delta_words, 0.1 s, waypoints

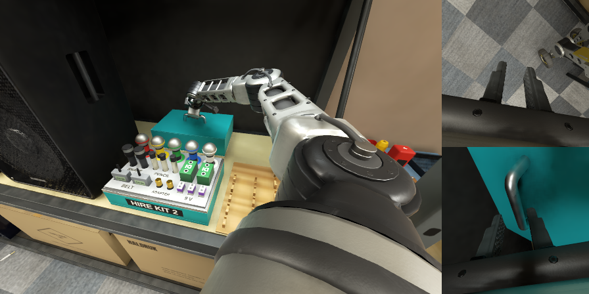R -127 350 751, -20 70 69, -17 67 -73, 33. L -411 291 -328, -7 97 25, 97 0 25, 26. Base. Head -58 37. Camera 1342, 0 60 80, 100 0 0

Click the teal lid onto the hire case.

R right 2 down 9 away 13 tipaway 0 L near 1 tipaway 0 open 1 B500500499 E501500
